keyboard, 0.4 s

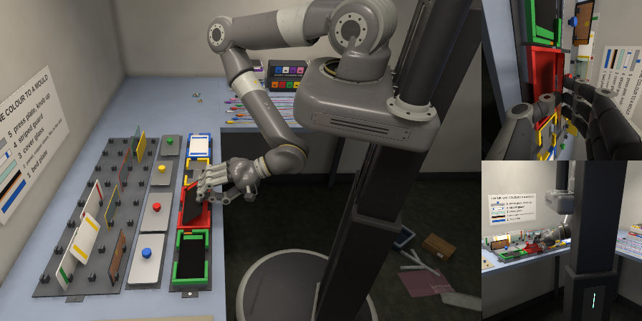R -81 635 694, -87 48 -7, -48 -88 -3, 0, tips 0 -11 175, 30 9 178, 0 9 178, -30 9 177. Base. Camera 712, 2 59 80, 100 -4 0

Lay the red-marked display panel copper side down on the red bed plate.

> a5 f10 s1
